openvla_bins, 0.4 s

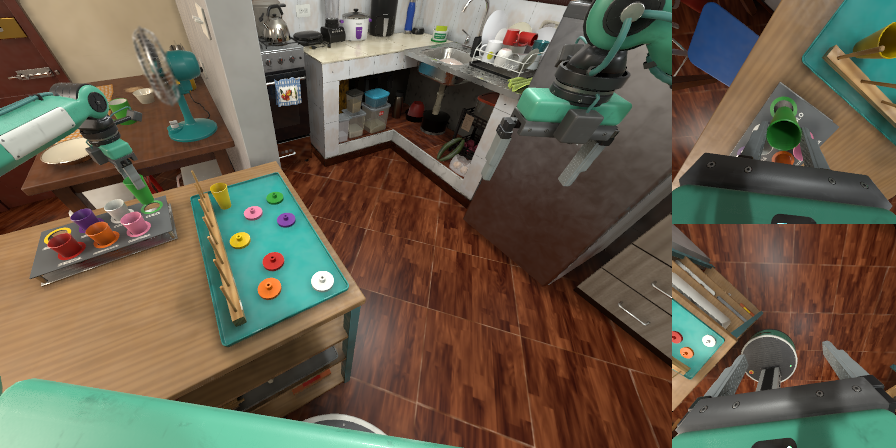R 306 -80 424, 0 69 72, 99 9 -9, 110. L -548 -117 718, 0 70 72, 82 41 -40, 46. Base. Camera 576, 0 -69 -72

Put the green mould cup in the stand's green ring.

128 128 128 128 128 128 255 128 132 133 128 128 128 83 128 128 128
